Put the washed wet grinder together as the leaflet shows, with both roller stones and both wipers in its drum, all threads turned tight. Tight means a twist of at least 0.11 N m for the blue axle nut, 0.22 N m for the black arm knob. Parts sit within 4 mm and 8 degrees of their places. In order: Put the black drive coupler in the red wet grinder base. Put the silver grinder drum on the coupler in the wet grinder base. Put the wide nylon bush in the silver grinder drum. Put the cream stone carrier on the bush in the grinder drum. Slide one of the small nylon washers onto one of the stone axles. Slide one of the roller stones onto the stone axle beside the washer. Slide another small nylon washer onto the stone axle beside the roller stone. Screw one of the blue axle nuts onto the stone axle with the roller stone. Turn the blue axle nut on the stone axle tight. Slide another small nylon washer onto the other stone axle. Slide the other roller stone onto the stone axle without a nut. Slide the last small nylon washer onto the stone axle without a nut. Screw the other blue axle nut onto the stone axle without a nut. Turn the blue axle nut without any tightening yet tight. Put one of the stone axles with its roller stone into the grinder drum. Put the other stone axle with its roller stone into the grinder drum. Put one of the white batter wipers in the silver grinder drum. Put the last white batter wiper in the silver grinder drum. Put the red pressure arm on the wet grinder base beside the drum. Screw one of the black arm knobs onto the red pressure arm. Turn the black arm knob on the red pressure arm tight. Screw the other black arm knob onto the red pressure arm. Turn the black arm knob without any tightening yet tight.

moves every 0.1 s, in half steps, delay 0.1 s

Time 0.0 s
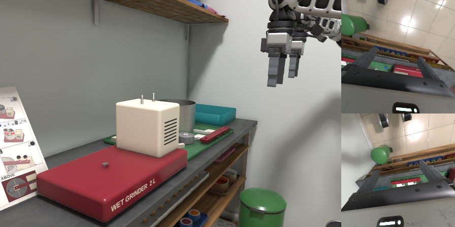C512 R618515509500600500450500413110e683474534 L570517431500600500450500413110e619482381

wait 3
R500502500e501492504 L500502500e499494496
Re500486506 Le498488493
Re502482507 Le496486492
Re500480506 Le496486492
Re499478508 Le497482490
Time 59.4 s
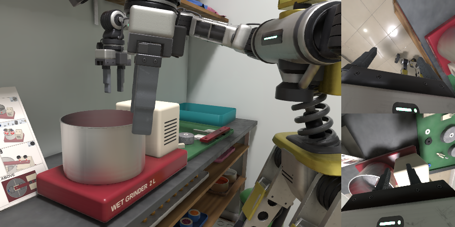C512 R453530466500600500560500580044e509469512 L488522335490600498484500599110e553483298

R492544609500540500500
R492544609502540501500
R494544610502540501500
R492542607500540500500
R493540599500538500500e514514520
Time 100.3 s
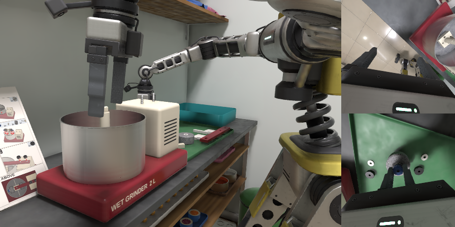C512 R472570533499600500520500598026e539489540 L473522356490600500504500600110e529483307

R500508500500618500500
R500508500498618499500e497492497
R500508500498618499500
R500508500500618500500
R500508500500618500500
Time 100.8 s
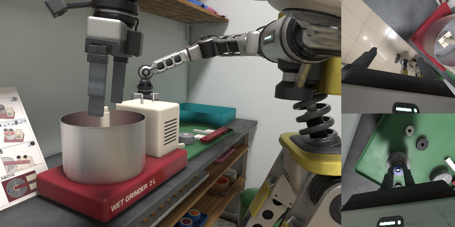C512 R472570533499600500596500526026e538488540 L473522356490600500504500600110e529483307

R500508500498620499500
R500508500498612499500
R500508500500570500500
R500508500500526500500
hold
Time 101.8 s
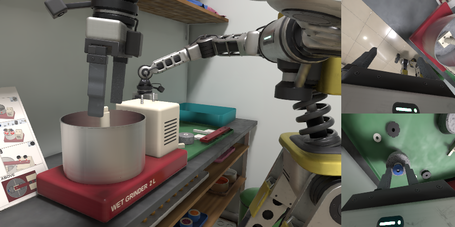C512 R472570533500600500576500435038e538487539 L473522356490600500504500600110e529483307

hold
R500500500500492500500
R500500500500450500500
R500500500500406500500
R502500501500386500500e497500501
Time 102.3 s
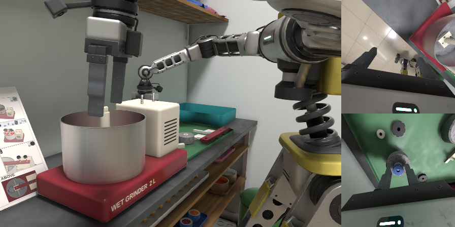C512 R472570533499600500590500456038e539487540 L473522356490600500504500600110e529483307

R500500500500382500500
R498498499500382500500
R499500502502382501500
R500500500502382501500
R500500500500382500500
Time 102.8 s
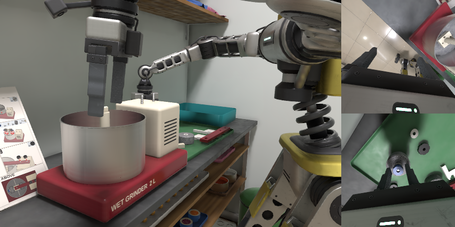C512 R472570534500600500580500561038e539488540 L473522356490600500504500600110e529483308

R500500500500382500500
R502502501500382500500e500498500
R500500500500382500500
R498500499500382500500
R500502500500382500500
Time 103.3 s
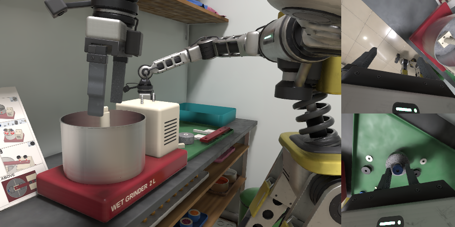C512 R472570534500600500481500598038e539489540 L473522356490600500504500600110e529482307

R500500500500380500500
R500500500500380500500
R500500500500382500500
R500500500500382500500e502500501
R500500500500382500500
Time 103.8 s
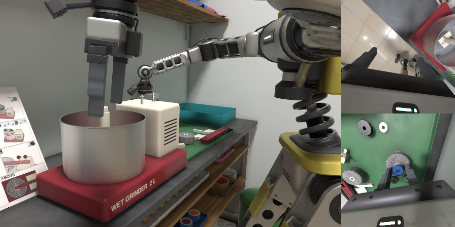C512 R472570533500600500404500527038e539491540 L473522356490600500504500600110e529482307

R500500500500382500500
R500500500500382500500
R500500500500382500500e500500500
R500500500500390500463
R500500500500430500500
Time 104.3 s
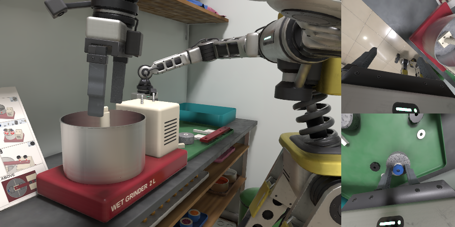C512 R472570533500600500433500426035e540491540 L473522356490600500504500600110e529483307

R502502501500474500500
hold
R502502501500510500500
R500506500500550500500
R500508500500594500500
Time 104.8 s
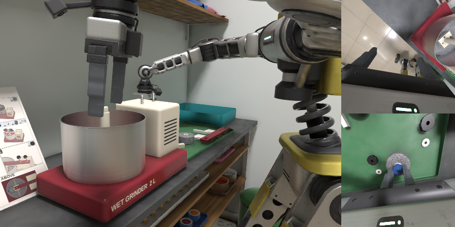C512 R472570533499600500443500418026e540491541 L473522356490600500504500600110e529483307

R500510500500616500500e499494497
R500510500498620499500
R500510500498620499500
R500510500500620500500
R501510498500620500500
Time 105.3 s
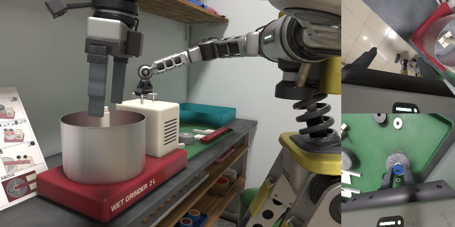C512 R472570534500600500400500509026e539490540 L473522356490600500504500600110e529482307

R500510500500620500500
R498510499500618500500
R498510499500620500500e497494497
R498510499499620502500
R498510499499620502500
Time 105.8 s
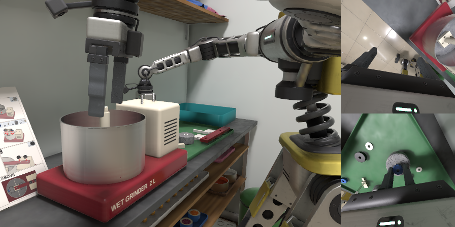C512 R472570533500600500464500593026e539490540 L473522356490600500504500600110e529482307

R498510499500620500500
R498510499500620500500
R500510500500620500500
R500510500500620500500e499492497
R499510502500620500500
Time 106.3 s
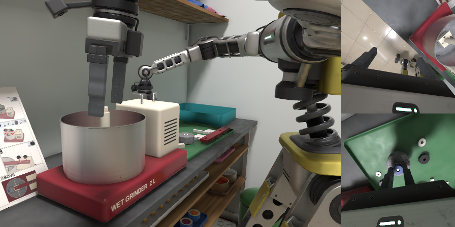C512 R472570533500600500568500574026e539489540 L473522356490600500504500600110e529482307

R499510502500620500500
R499510502500620500500
R499510502500620500500
R499510502500620500500
R499510502500612500500
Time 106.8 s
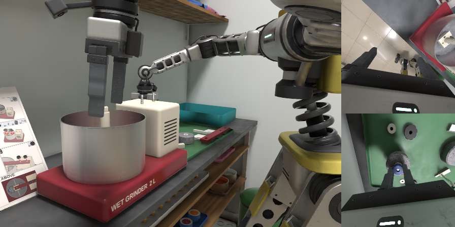C512 R472570533500600500596500472026e538488539 L473522356490600500504500600110e529482307

R499510502500570500500
R500510500500526500500
hold
hold
R501506503
R501502503499500502512
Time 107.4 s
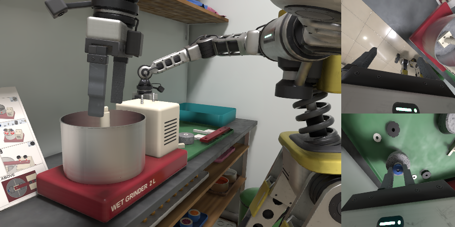C512 R472570533500600500576500435026e538488539 L473522356490600500504500600110e529482307

hold
R500500500500500500500
hold
R498500499500492500500
R498500499500452500500e496494499
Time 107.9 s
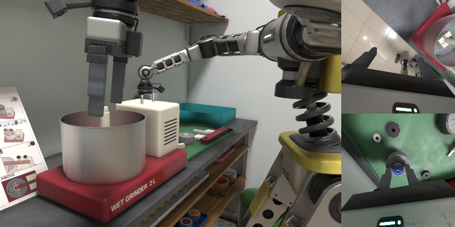C512 R472570533500600500576500435038e539488540 L473522356490600500504500600110e529482307

R500500500500406500500
R500498500500386500500
R500500500500382500500
R500502500500382500500
R500500500500382500500
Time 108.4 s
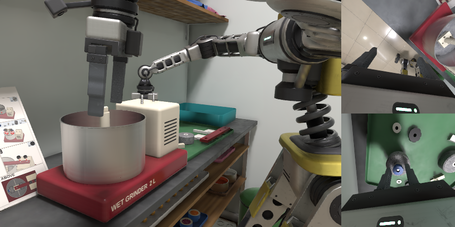C512 R472570533500600500600500510038e538488540 L473522356490600500504500600110e529483307

R500500500500382500500
R500500500499382502500e504496501
R500500500499382502500
R500500500502382501500
R500502500502380501500
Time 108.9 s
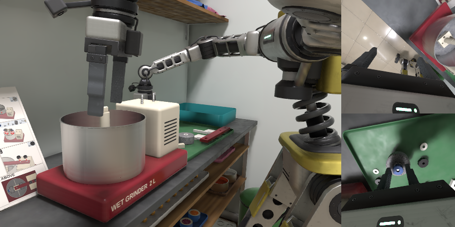C512 R472570533500600499536501593038e539489540 L473522356490600500504500600110e529482307

R500500500500380500500
R500500500500382500500
R500500500500382500500
R500500500500382500500
R500500500500382500500
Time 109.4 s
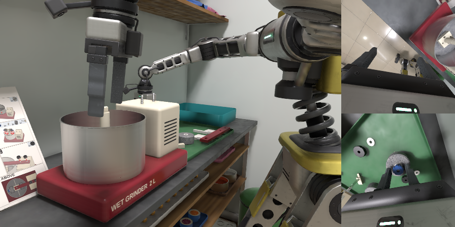C512 R472570533500600500432500573038e539490540 L473522356490600500504500600110e529482307

R499500502500382500500e498498499
R500502500500382500500
R498500499500382500500
R500500500500382500500
R500500500500382500500
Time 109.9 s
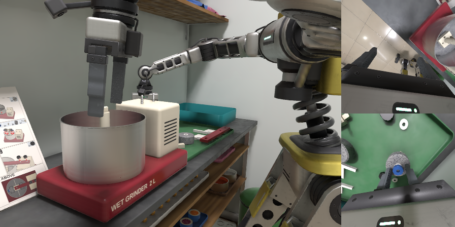C512 R472571533500600500404500472038e540491540 L473522356490600500504500600110e529483307

R502500501500390500462
R500500500500430500500
R500500500500474500500
hold
R500500500500508500500
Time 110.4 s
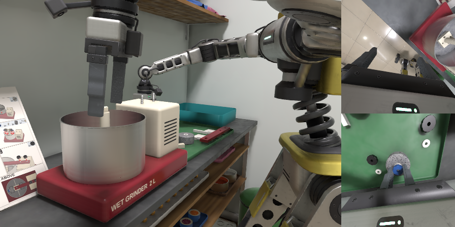C512 R472570533500600500450500414026e540492540 L473522356490600500504500600110e529483307

R500504500500550500500e494496498
R500508500500594500500
R500508500500616500500
R500508500500620500500
R500508500500620500500
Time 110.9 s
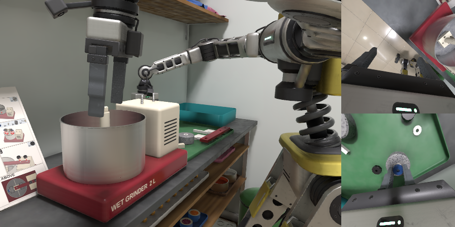C512 R472571533500600500410500455026e540491540 L473522356490600500504500600110e529483307

R500508500500618500500e496498499
R500508500500618500500e499492497
R500508500500620500500
R500508500500620500500
R500508500500620500500
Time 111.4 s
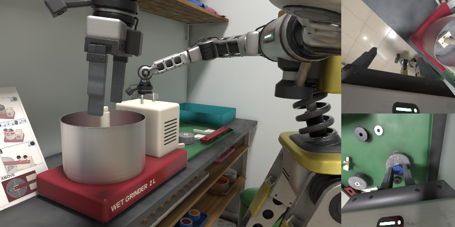C512 R472571533500600500420500560026e539490540 L473522356490599500504500600110e529482307

R500508500500620500500
R500508500500620500500
R500508500500620500500e494498498
R500508500500620500500e494496498
R500508500500618500500e496498499
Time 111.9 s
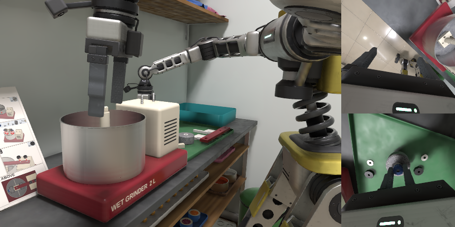C512 R472571533500600500519500598026e539490540 L473522356490600500504500600110e529482307

R500508500500618500500e499496497
R500508500500620500500
R500508500499620502500
R500508500500620500500
R500508500498620499500
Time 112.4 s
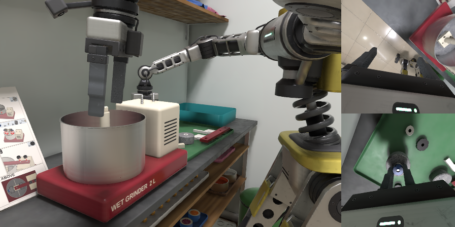C512 R472571533500600500596500527026e538488539 L473522356490600500504500600110e530481307

R500508500500620500500
R500508500500612500500e494496498
R500508500500570500500e494492498
hold
R500508500499504502500
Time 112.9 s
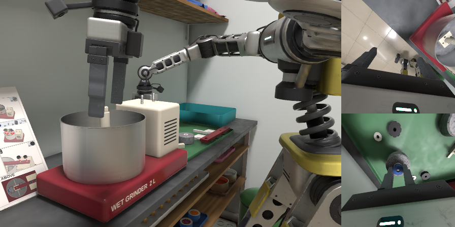C512 R472571533500600500577500436026e538487539 L473522356490600500504500600110e529483307

hold
R500508500500500500500
hold
hold
R500504500
R500500500500500500512
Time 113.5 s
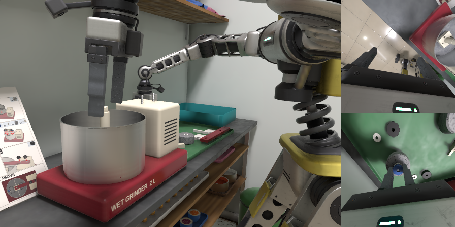C512 R472571533500600500576500435026e538487539 L473522356490600500504500600110e529483308

hold
R500500500500492500500
R500500500500450500500
R499500502500406500500
R499500502500386500500
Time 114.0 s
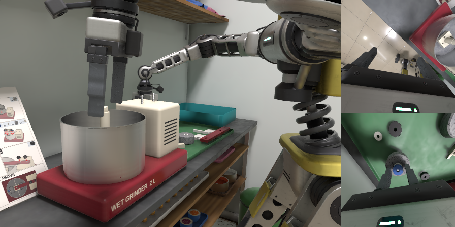C512 R472571533500600500585500447038e538487539 L473522356490600500504500600110e529483308

R500500500500382500500
R502500501499382502500
R500500500499382502500
R500500500502382501500e500500500
R498500499502382501500
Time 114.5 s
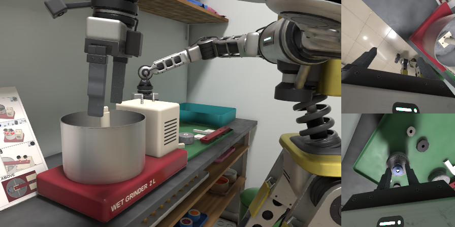C512 R472571534500600499586501551038e539489540 L473522356490600500504500600110e529483308

R501502498500382500500
R500502500500382500500
R500500500500382500500
R500500500500382500500e498500499
R500500500500382500500
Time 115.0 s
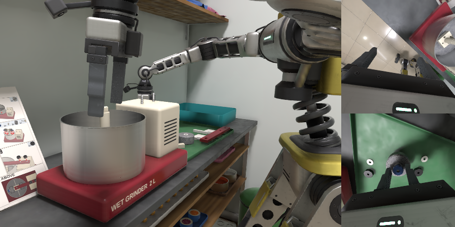C512 R472571533500600500493500600038e539490540 L473522356490600500504500600110e529483307

R500498500500380500500
R502500501500380500500
R500500500500382500500
R500500500500382500500
R500500500500382500500e500500500
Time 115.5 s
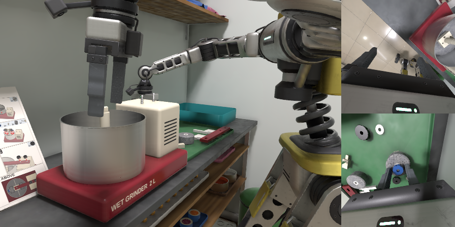C512 R472571533500600500407500538038e539491540 L473522356490600500504500600110e529483307

R500502500500382500500
R500500500500382500500
R500500500500382500500
R500500500500390500462
R500500500500430500500
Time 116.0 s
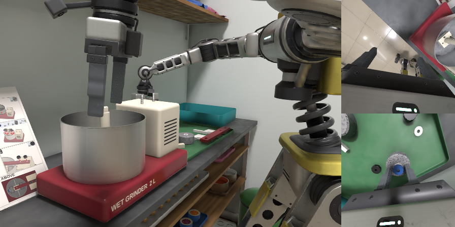C512 R472571533500600500425500434038e540492540 L473522356490600500504500600110e529483307

hold
hold
R500502500500508500500e496494499
R500504500500550500500e494496498
R500508500500594500500
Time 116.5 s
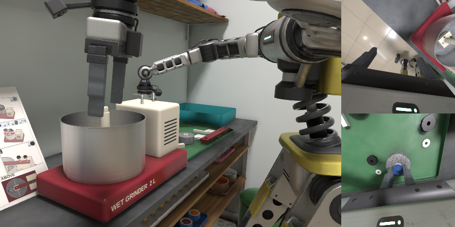C512 R472571533500600500447500415026e540491540 L473522356490600500504500600110e529483307

R500508500500614500500
R500508500500618500500
R500508500500620500500
R500508500500620500500e499496497
R500508500500620500500e499492497
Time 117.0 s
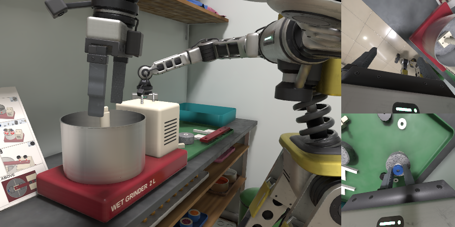C512 R472571533500600500400500499026e539491540 L473522356490600500504500600110e529483307

R500508500500620500500
R500508500500620500500
R500508500500620500500
R500508500500620500500
R500508500500620500500
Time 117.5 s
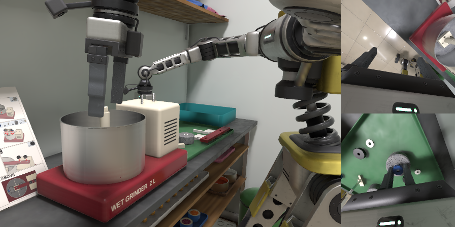C512 R472571533500600500455500589026e539490540 L473522356490600500504500600110e529482307

R500508500500620500500e496496499
R500508500500620500500e494496498
R500508500500620500500e499496497
R500508500500620500500e499494497
R500508500500620500500
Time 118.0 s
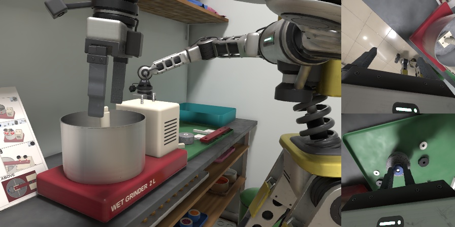C512 R472571533500600500560500580026e539489540 L473522356490600500504500600110e529483307

R500508500500618500500
R500508500500618500500
R500508500500620500500
R500508500500620500500
R500508500500610500500
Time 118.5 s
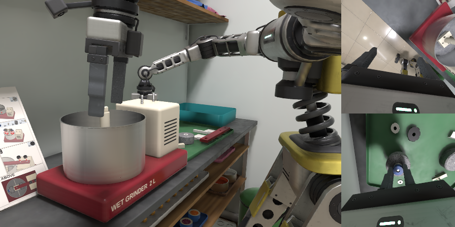C512 R472571533500600500598500482026e538488539 L473522356490600500504500600110e529482307

R500508500500570500500
hold
hold
hold
R500504500
R500502500500500500511
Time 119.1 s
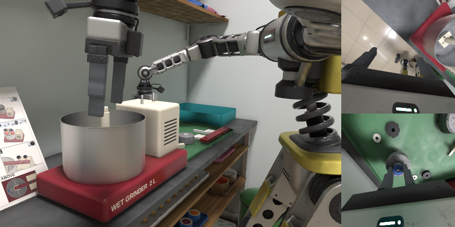C512 R472571533500600500576500435026e538488539 L473522356490600500504500600110e529482307

R500500500
hold
R500500500
R500500500499492502500
R500500500500450500500e500496500
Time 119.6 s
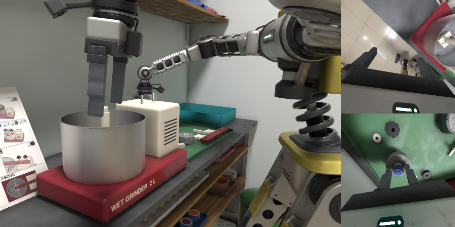C512 R472571533500600500576500435037e538488539 L473522356490600500504500600110e529482307

R500500500500406500500
R498500499500386500500
R500500500500382500500
R500500500500382500500
R500500500500382500500
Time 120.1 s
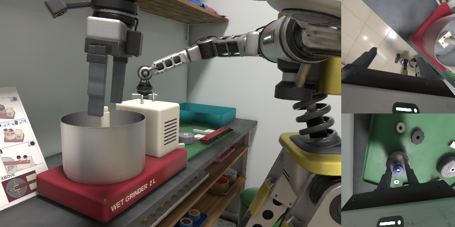C512 R472571533500600500598500520037e538489540 L473522356490600500504500600110e529483307

R500500500499382502500e504496501
R500500500499382502500
R500500500502382501500
R500502500502382501500
R500500500500380500500
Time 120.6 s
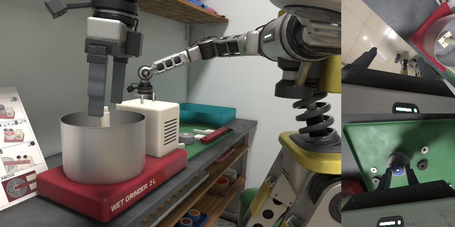C512 R472571533500600500526500597037e539489540 L473522356490600500504500600110e529482307

R500500500500380500500
R500500500500382500500
R500500500500382500500
R500500500500382500500
R500500500500382500500e500498500
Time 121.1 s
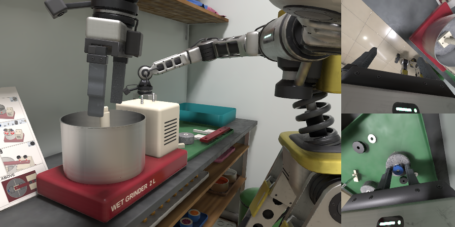C512 R472571533500600500425500566037e539491540 L473522356490600500504500600110e529482307

R500500500500382500500
R498500499500382500500
R500500500500382500500
R500500500500382500500
R500500500500382500500
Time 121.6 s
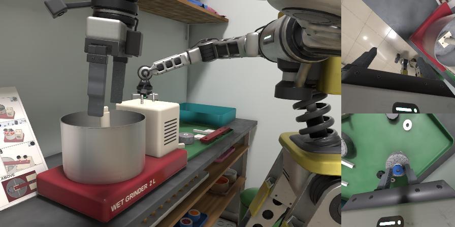C512 R472571533500600500407500462037e539491540 L473522356490600500504500600110e529482307

R500500500500390500463e500498500
R502502501500430500500
R500500500500474500500
hold
R500502500500508500500
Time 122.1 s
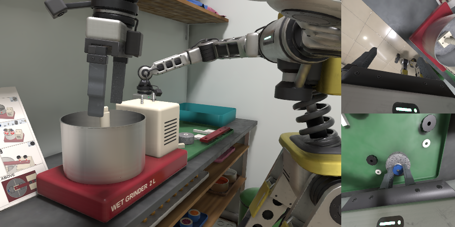C512 R472571533500600500449500414026e540492540 L473522356490600500504500600110e529483307

R500504500500548500500
R500508500500590500500
R500508500500610500500
R500508500500614500500
R500508500500614500500e498498499
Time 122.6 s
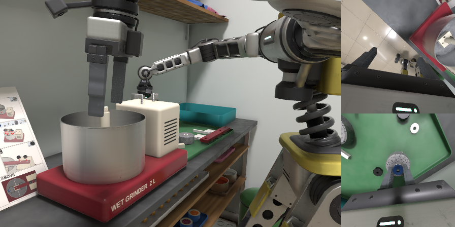C512 R472571533500600500407500463026e539492540 L473522356490600500504500600110e529483307

R500508500500614500500e494496498
R500508500500614500500e499494497
R500508500500614500500
R500508500500614500500
R500508500500614500500
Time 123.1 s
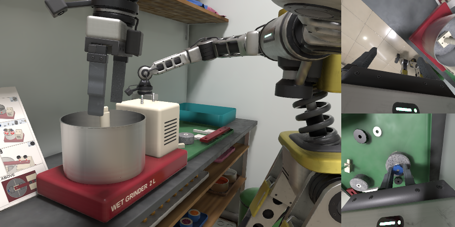C512 R472571533500600500422500563026e539490540 L473522356490600500504500600110e529482307

R500508500500614500500
R500508500500614500500
R500508500500614500500
R499508502500614500500e494496498
R499508502500614500500e494496498
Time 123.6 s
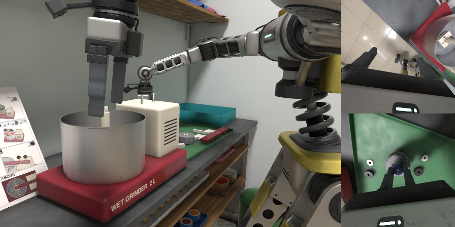C512 R472571533500600500517500599026e539490540 L473522356490600500504500600110e529482307

R499508502500614500500e498498499
R500508500500616500500e496498499
R500508500500616500500e499494497
R499508502500614500500
R499508502500614500500
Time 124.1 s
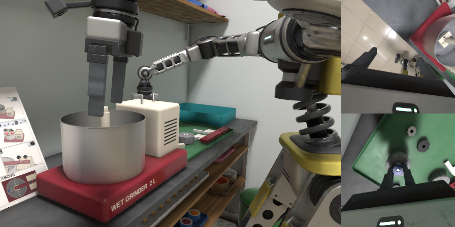C512 R472571533500600500595500533026e538489539 L473522356490600500504500600110e529483307

R500508500500614500500
R502508501500614500500
R501508503500614500500
R501508503500606500500
R502508501500568500500
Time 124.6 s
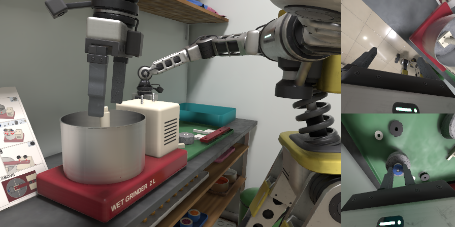C512 R472571533500600500575500434026e538488539 L473522356490600500504500600110e529482307

R502508501500526500500
hold
hold
R500500500
hold
hold
